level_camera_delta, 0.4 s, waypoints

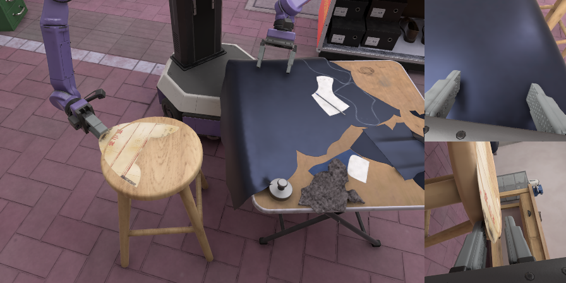R -325 714 626, 72 7 -69, 5 -100 -4, 29. L 216 692 920, -22 72 -66, -95 0 32, 94. Camera 712, 0 77 64, 100 0 0

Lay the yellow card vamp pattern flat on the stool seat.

R478491521503501503500 L501508500502500499500
